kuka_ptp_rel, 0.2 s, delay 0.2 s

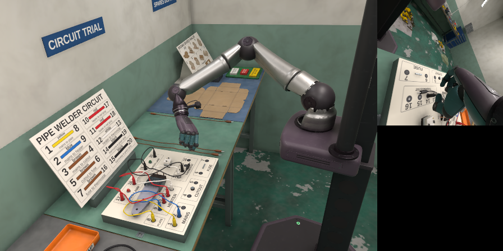R joints 19 69 60 79 -11 71 -134, 489 242 901, 6 37 -93, -91 40 10, 10, tips 18 29 106, 17 65 108, 6 44 74, -10 40 66, -21 39 60. Torso joints 684. Base. Camera -59 1083 1591, 46 -73 -50, -86 -50 -7

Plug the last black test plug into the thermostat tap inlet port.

PTP_REL {A1 0.37, A2 2.18, A3 1.36, A4 -1.15, A5 -1.79, A6 2.87, A7 -7.31}
GRIP(10.4)
